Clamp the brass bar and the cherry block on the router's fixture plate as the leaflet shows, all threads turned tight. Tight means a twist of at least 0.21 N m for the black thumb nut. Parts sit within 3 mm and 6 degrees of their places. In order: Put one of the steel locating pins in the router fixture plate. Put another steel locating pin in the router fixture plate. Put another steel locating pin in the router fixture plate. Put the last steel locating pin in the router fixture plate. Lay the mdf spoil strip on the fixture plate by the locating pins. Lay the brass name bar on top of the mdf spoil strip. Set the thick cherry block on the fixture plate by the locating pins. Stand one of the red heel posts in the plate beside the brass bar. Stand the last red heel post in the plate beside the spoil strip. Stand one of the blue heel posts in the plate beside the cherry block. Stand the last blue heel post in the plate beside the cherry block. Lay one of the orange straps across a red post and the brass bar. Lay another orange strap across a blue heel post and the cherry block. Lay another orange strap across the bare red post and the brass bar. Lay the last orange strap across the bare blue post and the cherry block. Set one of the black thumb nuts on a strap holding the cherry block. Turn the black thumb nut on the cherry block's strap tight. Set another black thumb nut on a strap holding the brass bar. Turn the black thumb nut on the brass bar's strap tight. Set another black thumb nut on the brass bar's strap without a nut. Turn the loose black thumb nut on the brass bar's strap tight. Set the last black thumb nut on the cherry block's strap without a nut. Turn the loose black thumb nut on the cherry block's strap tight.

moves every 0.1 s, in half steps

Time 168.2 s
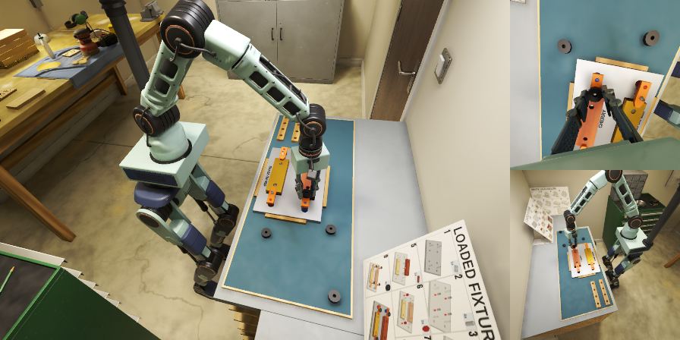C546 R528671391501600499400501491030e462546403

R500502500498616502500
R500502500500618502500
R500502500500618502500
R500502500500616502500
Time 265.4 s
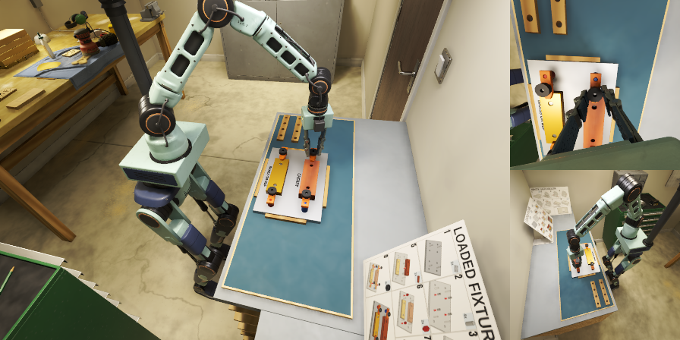C546 R541671440501600502600499495030e471550449

R501502496498616500500
R501502496498608500500
R501502496498568500500
R503502495498524500500
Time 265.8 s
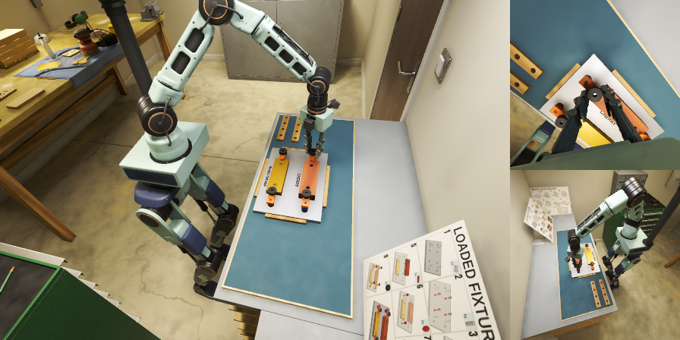C546 R541671440502600501571500430030e471551456

hold
hold
R500500500500500500500
hold
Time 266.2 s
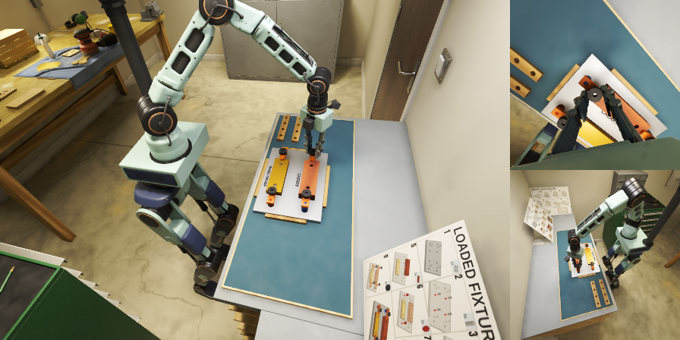C546 R541671440502600501569500428030e470551457

hold
hold
R502500498500496500510
R503502495498486500500
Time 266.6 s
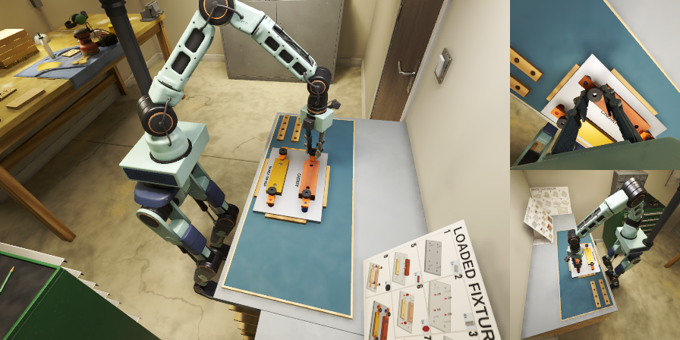C546 R541671440502600501571500430035e471551456

R501502496498450500500
R500500502500410500500
R500498502500388500500
R500500500500384500500
